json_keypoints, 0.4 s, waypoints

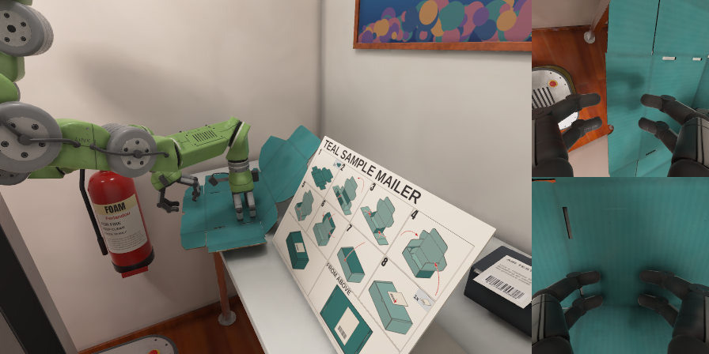R 521 67 2, 1 0 -100, 14 99 0, 48, tips 18 -32 132, 18 32 131, -18 32 132, -18 -33 132. L 364 189 14, 40 -6 -92, 91 -13 40, 50, tips 19 33 132, 18 -33 132, -18 -33 132, -18 33 132. Base. Camera 338 -719 490, 28 86 -42, 94 -34 -7
{"right": {"points": [519.8, 66.7, 121.9, 515.8, 33.1, 1.8, 525.5, 100.6, 2.0], "thumb": [18.5, -31.9, 131.7], "index": [18.4, 32.3, 131.4], "middle": [-18.4, 31.7, 131.6], "ring": [-18.4, -32.7, 131.5]}, "left": {"points": [316.1, 196.3, 123.4, 395.4, 184.7, 27.5, 332.3, 194.1, -0.5], "thumb": [18.5, 32.9, 131.5], "index": [18.4, -32.8, 131.6], "middle": [-18.4, -32.7, 131.8], "ring": [-18.4, 33.3, 132.0]}, "base": [0.0, 0.0, 0.000]}

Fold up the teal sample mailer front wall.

{"right": {"points": [518.8, 65.3, 110.5, 513.1, 28.4, -9.3, 523.5, 101.1, -9.7], "thumb": [18.5, -34.0, 133.7], "index": [18.4, 35.3, 134.4], "middle": [-18.4, 37.7, 133.6], "ring": [-18.4, -32.0, 133.6]}, "left": {"points": [343.7, 193.2, 113.1, 422.6, 181.5, 17.0, 359.5, 190.8, -10.8], "thumb": [18.5, 32.5, 131.0], "index": [18.4, -33.4, 131.9], "middle": [-18.4, -33.1, 132.1], "ring": [-18.4, 33.1, 132.1]}}
